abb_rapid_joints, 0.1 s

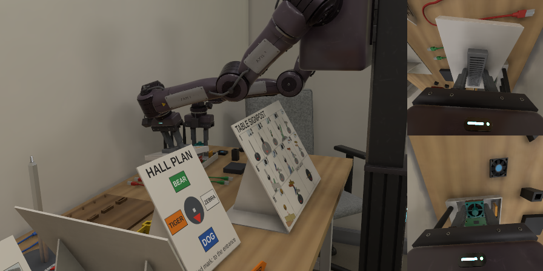R joints 29 -4 -6 57 3 -87 90, 593 -158 58, 0 0 -100, -100 -9 0, 39. L joints 43 -10 23 40 -73 -96 148, 562 71 112, -18 -31 -93, 98 -16 -14, 35. Torso joints 862. Base. Camera -179 1246 484, 46 -86 -24, -88 -47 -3
T_ROB_R: MoveAbsJ [29.4,-4.0,-6.5,56.9,2.7,-86.5,89.9], vmax, fine, tool0;
T_ROB_R: g_MoveTo 39.3;
T_ROB_L: MoveAbsJ [42.8,-10.4,22.5,39.7,-72.8,-96.1,147.7], vmax, fine, tool0;
T_ROB_L: g_MoveTo 35.4;
Set_torso [861.5];
Set_base [0.0,0.0,0.0];

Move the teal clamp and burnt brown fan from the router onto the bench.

T_ROB_R: MoveAbsJ [31.3,-2.0,-2.8,53.2,1.3,-84.7,87.1], vmax, fine, tool0;
T_ROB_R: g_MoveTo 0.6;
T_ROB_L: MoveAbsJ [42.9,-10.4,22.5,39.6,-72.7,-96.1,147.6], vmax, fine, tool0;
T_ROB_L: g_MoveTo 0.0;
Set_base [-0.1,0.2,0.0];
